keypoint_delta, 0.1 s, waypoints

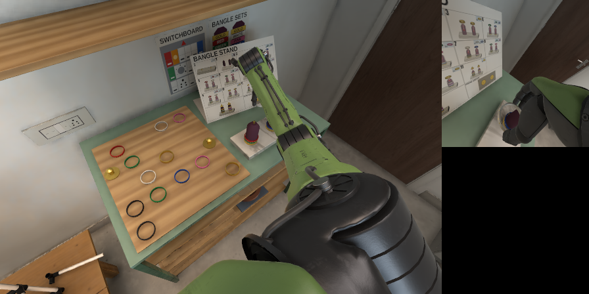R 160 529 634, -3 100 -2, 79 4 62, 54, tips 15 12 125, 21 81 125, 4 80 126, -13 75 122. Base. Head -37 53. Camera 707, 0 80 60, 100 0 0

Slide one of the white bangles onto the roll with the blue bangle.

R550495491513502525504497484t501507500i501496500m500498500r501500500 B500500499 E502500
